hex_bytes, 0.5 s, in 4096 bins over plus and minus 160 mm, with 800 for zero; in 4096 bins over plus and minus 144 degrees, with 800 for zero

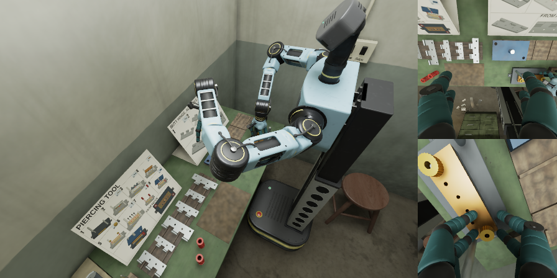R 226 932 830, 0 100 0, -55 0 84, 30, tips 19 -24 131, 19 23 131, -19 24 131, -19 -24 131. L -46 640 608, 0 100 0, 49 0 87, 112, tips 19 66 131, 19 -66 131, -19 -66 131, -19 66 131. Base. Camera 1002, -6 75 66, 100 8 0

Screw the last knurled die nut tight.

7F97CB808806800746BAA800800800800800800800800800800800800800800800800800800000800800800800800800800800800800800800800800800
